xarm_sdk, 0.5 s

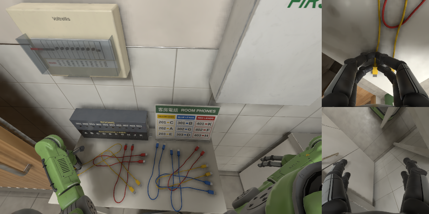R 242 -561 981, 0 0 -100, 77 64 0, 126, tips 18 -74 147, 18 74 147, -18 74 147, -18 -74 147. L 422 425 856, 0 0 -100, -85 -52 0, 0, tips 18 4 145, 18 -5 145, -18 -12 146, -18 12 146. Base. Camera 110 -9 1653, 66 -7 -75, -11 -99 0
right.set_servo_cartesian([242.4, -560.9, 980.9, 179.8, 0.1, 129.8])
right.set_gripper_position(850)
right.move_thumb(18.4, -73.8, 146.7)
right.move_index(18.4, 73.7, 146.7)
right.move_middle(-18.4, 73.7, 146.7)
right.move_ring(-18.4, -73.7, 146.7)
left.set_servo_cartesian([422.0, 424.9, 855.7, 179.9, 0.0, -58.5])
left.set_gripper_position(0)
left.move_thumb(18.4, 4.1, 144.9)
left.move_index(18.4, -5.2, 145.2)
left.move_middle(-18.4, -12.3, 146.0)
left.move_ring(-18.4, 11.8, 145.9)
base.move(0.0, 0.0, 0.0)

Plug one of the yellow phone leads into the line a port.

right.set_servo_cartesian([242.5, -561.0, 980.8, 179.8, 0.0, 129.8])
left.set_servo_cartesian([435.3, 421.6, 891.5, 179.9, 0.7, -62.2])
left.move_thumb(18.4, -22.7, 127.1)
left.move_index(18.4, 33.4, 115.3)
left.move_middle(-18.4, 29.9, 116.5)
left.move_ring(-18.4, -30.0, 116.4)
base.move(-0.1, 0.1, 0.0)
